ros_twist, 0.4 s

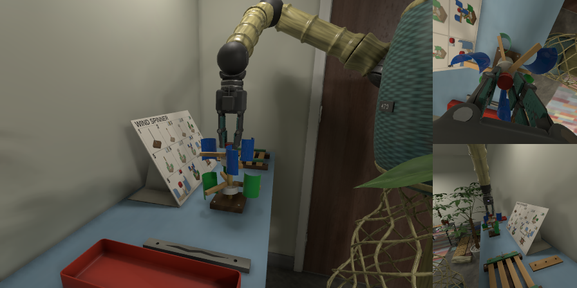R 623 40 206, 2 3 -100, -99 12 -1, 28. Base. Camera 565 651 344, 16 -96 -23, -99 -16 0

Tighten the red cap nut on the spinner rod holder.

twist: {linear: {x: 0.001, y: 0.002, z: -0.003}, angular: {x: 0.02, y: 0.03, z: -2.05}}
gripper: {position: 0.000}
cmd_vel: {linear: {x: 0.000, y: 0.000}, angular: {z: 0.000}}
